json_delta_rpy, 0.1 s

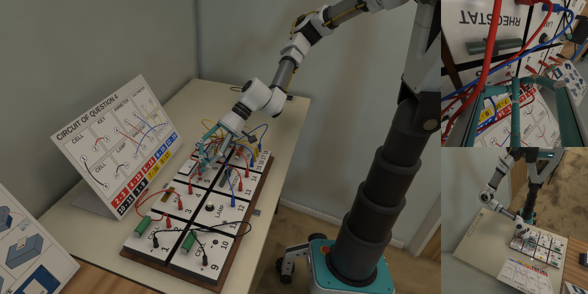R 591 35 80, 54 52 -66, 46 47 75, 18, tips 0 5 195, 19 8 197, 19 -8 178. Base. Camera 444 753 711, 9 -79 -60, -99 -12 0

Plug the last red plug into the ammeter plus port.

{"arm": {"position": {"x": 0.6, "y": 0.3, "z": -1.6}, "grip": 0.02}}
